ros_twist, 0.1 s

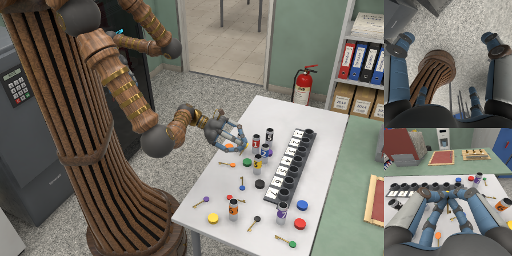R 607 -167 1005, 84 -38 -38, -53 -48 -70, 7, tips 0 -13 175, 15 -1 177, 0 14 176, -15 -1 177. L -48 551 947, 0 0 -100, 38 93 0, 195, tips 0 110 179, 110 0 179, 0 -110 179, -110 0 179. Base. Camera 432 -1241 1937, -3 79 -61, 100 -1 -6

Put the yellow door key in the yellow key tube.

right_twist: {linear: {x: 0.141, y: 0.072, z: 0.021}, angular: {x: -0.48, y: -0.78, z: 0.08}}
right_gripper: {position: 0.000}
right_thumb: {thumb_x: 0.000, thumb_y: 0.000, thumb_z: 0.000}
right_index: {index_x: 0.000, index_y: 0.000, index_z: 0.000}
right_middle: {middle_x: 0.000, middle_y: 0.000, middle_z: 0.000}
right_ring: {ring_x: 0.000, ring_y: 0.000, ring_z: 0.000}
left_twist: {linear: {x: 0.002, y: 0.004, z: -0.002}, angular: {x: 0.00, y: 0.00, z: 0.00}}
left_gripper: {position: 0.195}
left_thumb: {thumb_x: 0.000, thumb_y: 0.000, thumb_z: 0.000}
left_index: {index_x: 0.000, index_y: 0.000, index_z: 0.000}
left_middle: {middle_x: 0.000, middle_y: 0.000, middle_z: 0.000}
left_ring: {ring_x: 0.000, ring_y: 0.000, ring_z: 0.000}
cmd_vel: {linear: {x: 0.000, y: 0.000}, angular: {z: 0.00}}
